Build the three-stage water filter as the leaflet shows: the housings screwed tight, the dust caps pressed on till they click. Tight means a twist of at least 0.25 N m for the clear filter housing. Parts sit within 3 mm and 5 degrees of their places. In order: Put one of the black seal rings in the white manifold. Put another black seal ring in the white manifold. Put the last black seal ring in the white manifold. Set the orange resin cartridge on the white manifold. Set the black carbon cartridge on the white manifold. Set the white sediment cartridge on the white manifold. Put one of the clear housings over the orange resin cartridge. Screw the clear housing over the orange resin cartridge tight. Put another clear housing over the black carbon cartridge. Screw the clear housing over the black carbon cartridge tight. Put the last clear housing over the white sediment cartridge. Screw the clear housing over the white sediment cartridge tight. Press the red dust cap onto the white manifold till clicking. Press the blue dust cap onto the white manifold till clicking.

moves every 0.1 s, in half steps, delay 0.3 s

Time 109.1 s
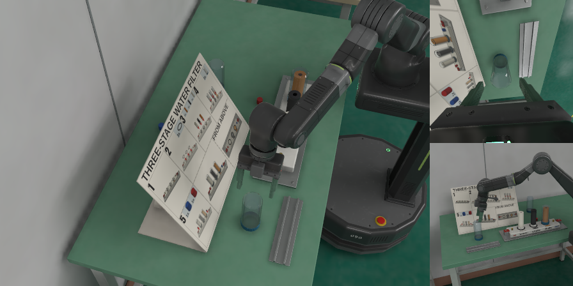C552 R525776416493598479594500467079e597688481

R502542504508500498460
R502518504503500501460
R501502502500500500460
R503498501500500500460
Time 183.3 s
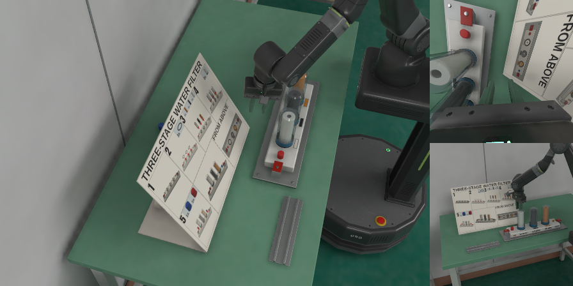C552 R531781503489599498401489507030e602658520

R424486578439510509500
R404488562442508507500
R391494547448508506500
R386504533455506505500
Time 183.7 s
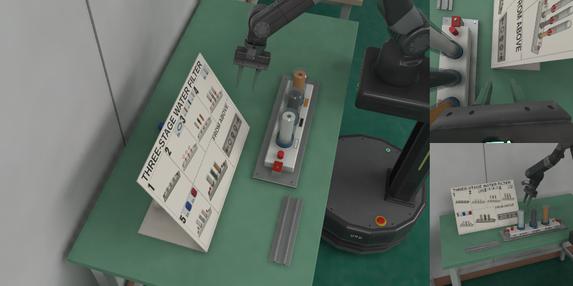C552 R519778523481589457403490521040e595658542

R385512523461504503503
R385522511467502502500
R386530497475502500500
R389540481484502500500
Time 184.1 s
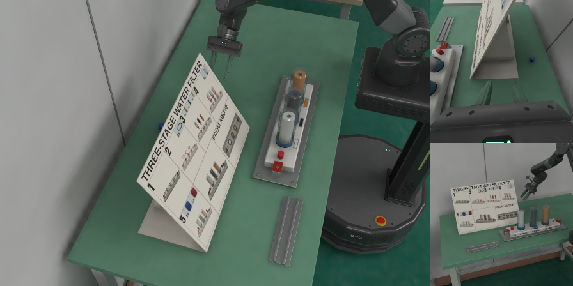C552 R494778531476569431404495528040e577674556

R396548464491502500500
R405556448
R418560434
R434562422500502500500
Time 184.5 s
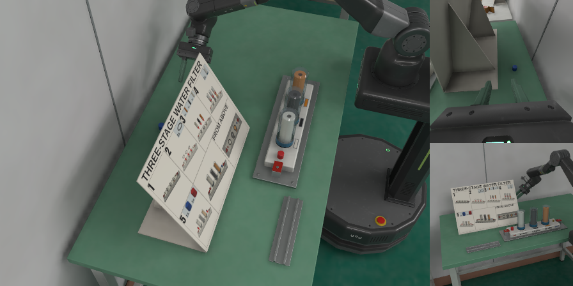C552 R470787528476559423404499530043e561698558

R453558423
R474544437500502500500
R492526456
R501510477
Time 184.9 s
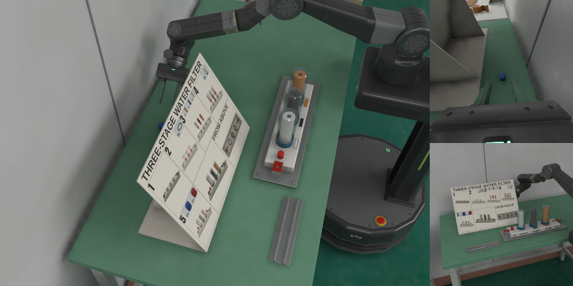C552 R455799514476559423405500530043e552720550

hold
R502498499
hold
hold
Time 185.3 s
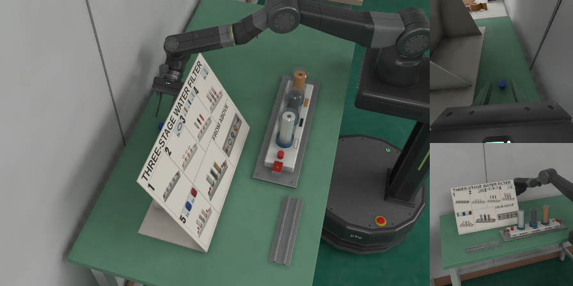C552 R454803509475559423405500531043e551724547

R498510488
R494522476
R495530478
R499530489
R502518499
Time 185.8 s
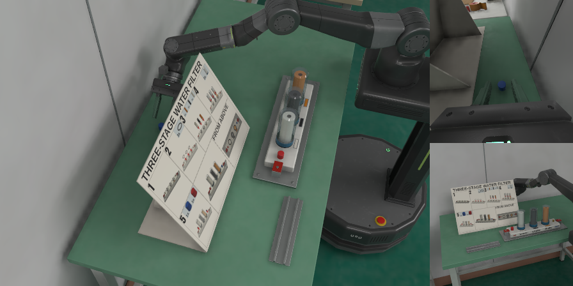C552 R453806506475559423405500531043e551727545

hold
hold
R503496501500500500460
R503498501500500500460
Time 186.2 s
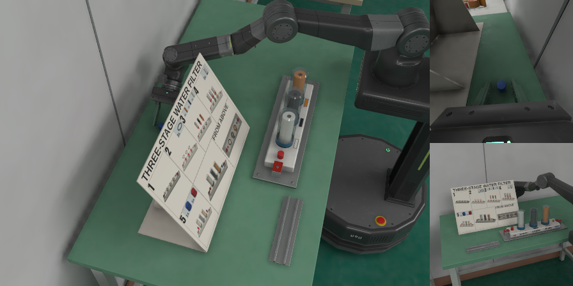C552 R452810505475559423405500531043e550731545

R503498501500500500460
R503498501500500500470
hold
hold
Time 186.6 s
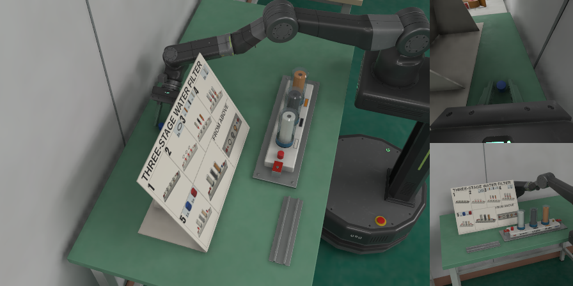C552 R452810505475559423405500531020e550731545

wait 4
R504478503
R510458510500502500500
R534444536502506499500
R562448562502508499500
R579454577502508499500
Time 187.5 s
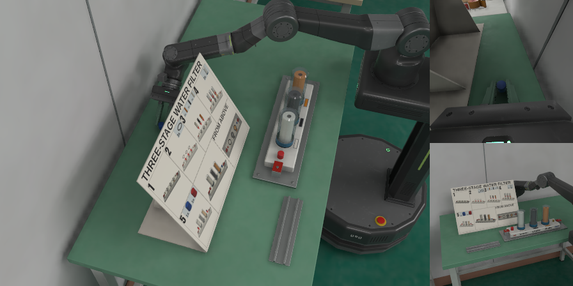C552 R453806505475559423405500531020e551726545

R588464581501508497500
R596472579502510499500
R601478575502512499500
R605482570504514498500
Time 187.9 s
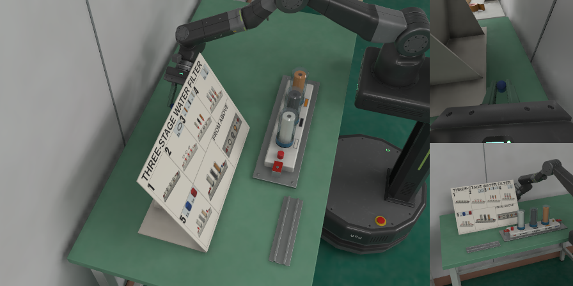C552 R468797520470560426407500538020e558702553

R607486566503514496500
R612486557501514497500
R615490551500514500500
R619492542500514500500
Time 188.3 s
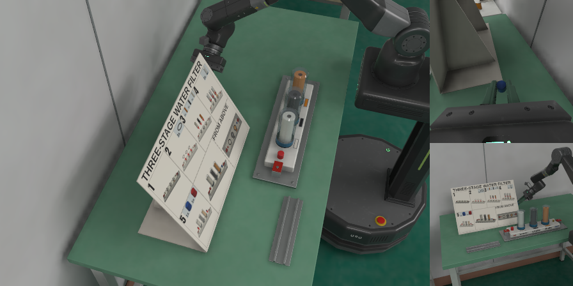C552 R489793535463561430412500547020e570684561

R620494534500516500500
R622496526500516500500
R623498519500514500500
R625498511498514501500
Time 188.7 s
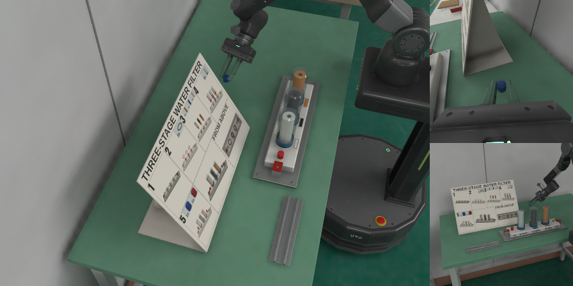C552 R514791545454561435418500557020e582671568

R625500504497512499500
R625502495497512499500
R621506488498510501500
R618508483498510501500
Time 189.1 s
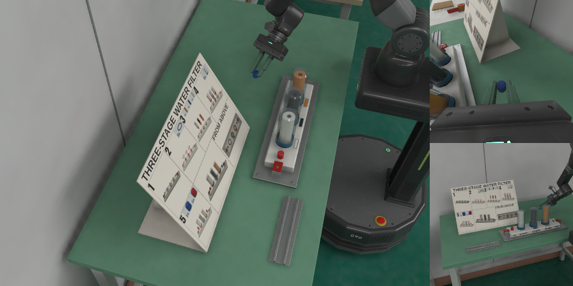C552 R540791548447560440425500566020e592663574

R610510480498508501500
R583512481
R554514486500502500500
R527508492
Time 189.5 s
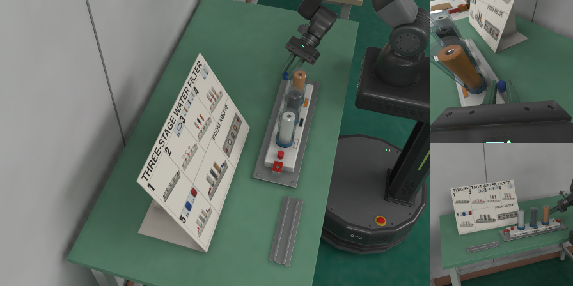C552 R568793544442559444431500572020e596663582

R510502497
hold
hold
hold
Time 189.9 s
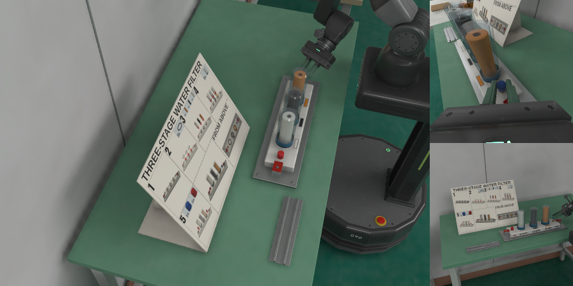C552 R573794543442559445431500572020e595666587

hold
R501502497
hold
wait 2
R502502499
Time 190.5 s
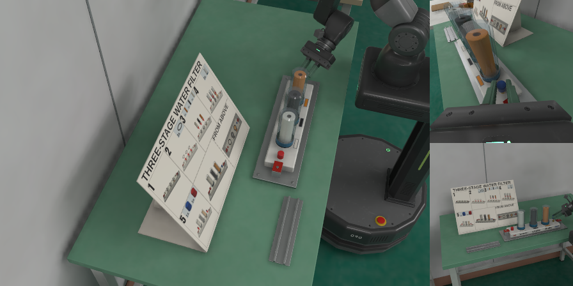C552 R573794543442559444431500572020e594667587

R500506500
R500510500498500501500
R500510500
R502510499
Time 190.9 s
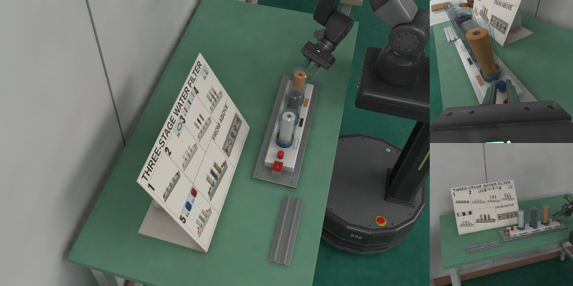C552 R572795543442559444431500572020e593668587

R502510499
R502510499
R502510499
R502512499
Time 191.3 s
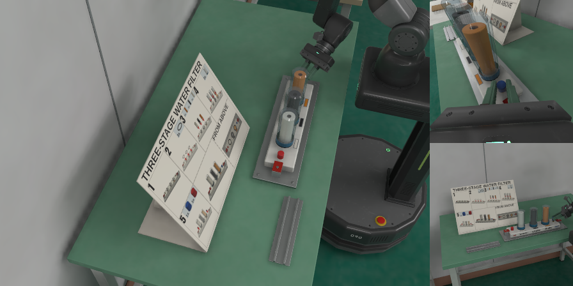C552 R572798543441559444431500572020e591671590

R502512499
R502510499
R502512499
R502514499
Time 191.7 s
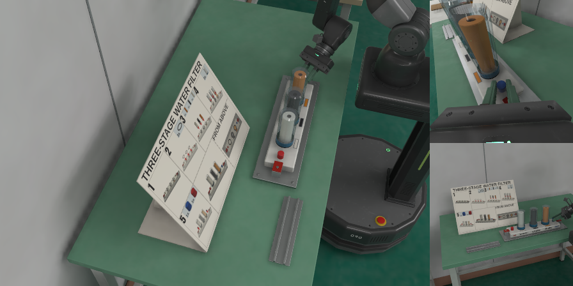C552 R572800543441558444431500572020e588674592

R502500499500500500500
hold
R502500499502500499500
hold
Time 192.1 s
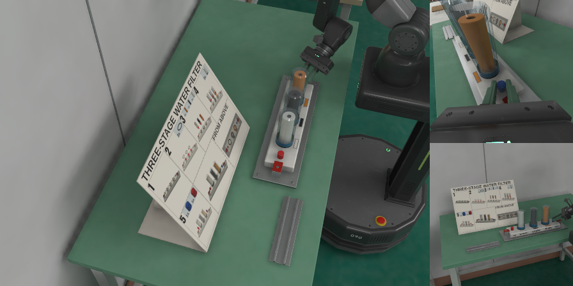C552 R572800543441557443431500572020e588676593

hold
hold
R502500499502500499500
R502498499
R502496499
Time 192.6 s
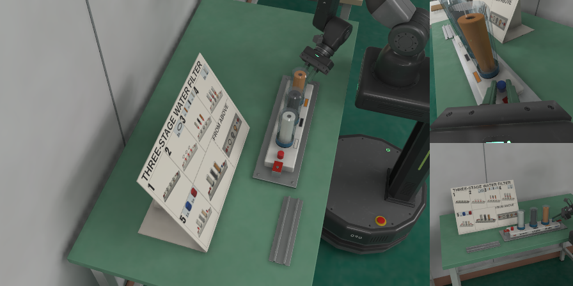C552 R572800543441558444431500572020e588675592

R502496499503500501500
hold
hold
R502498499500500500500
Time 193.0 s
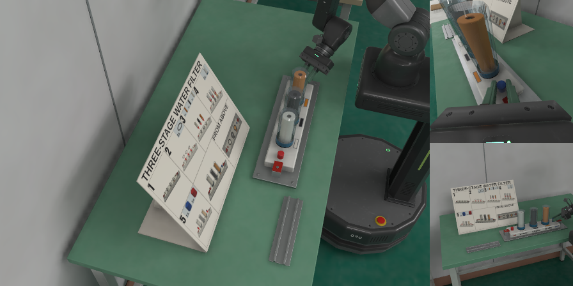C552 R572800543442559444431500572020e588674592

hold
hold
hold
hold
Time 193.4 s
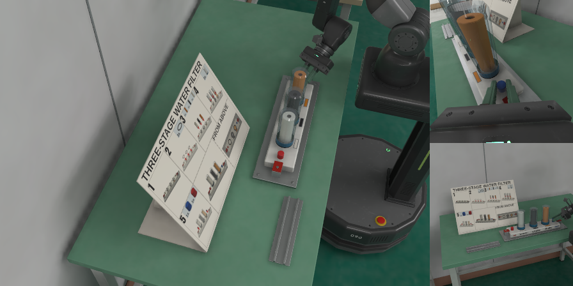C552 R572800543442559444431500572020e588674592

hold
hold
hold
R502498499500500500510
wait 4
R502500499
hold
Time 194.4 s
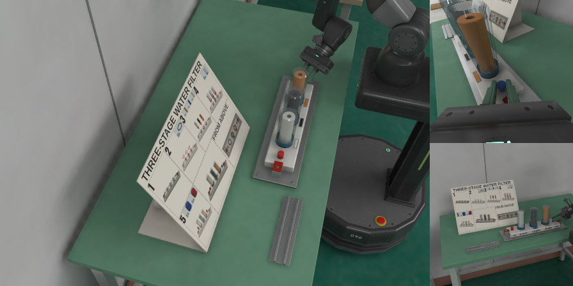C552 R572800543442559444431500572030e588674592

R506490503
R515472510503500501515
R518444513
R517414511500500500535
R524398514
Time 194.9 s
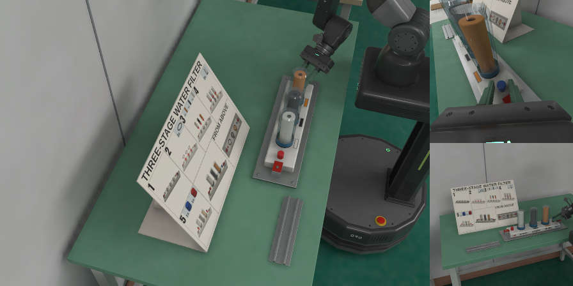C552 R574798544442559444431500572045e592671591

R538394520
R556406531
R573428542
R571458541
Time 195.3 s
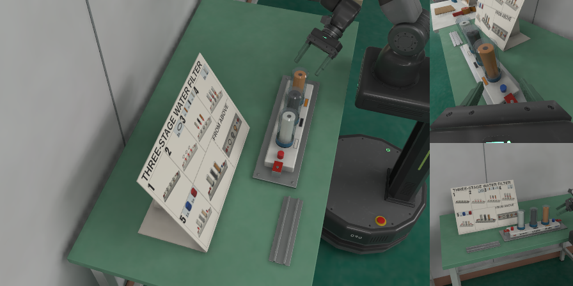C552 R579777548441559445431500572080e619648575

R553484530
R530498518500500500500
hold
hold
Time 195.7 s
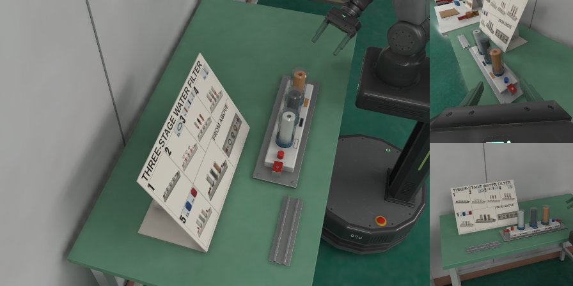C552 R593767556441559445431500573080e640641567

R499500498
hold
hold
hold
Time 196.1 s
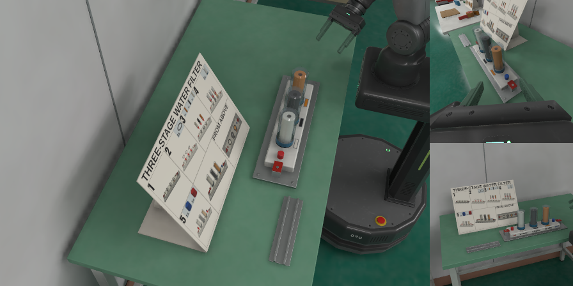C552 R595767557441559445431500573080e640641568

hold
hold
hold
hold
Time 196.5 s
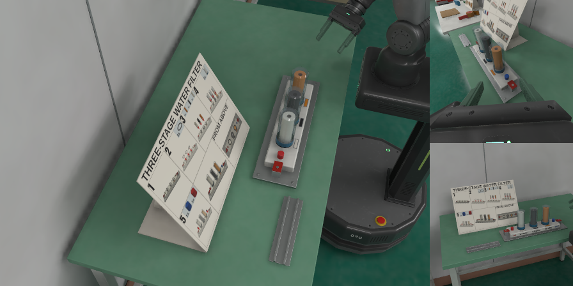C552 R595767557441559445431499573080e640641568

hold
hold
hold
hold
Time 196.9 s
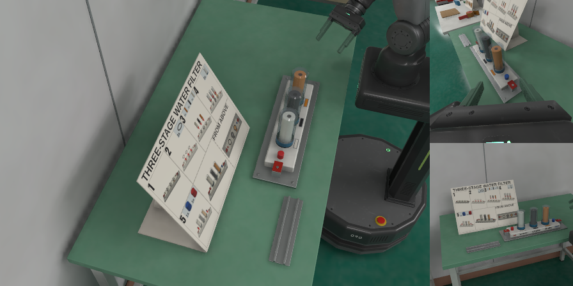C552 R595767557441559445431499573080e640641568

done
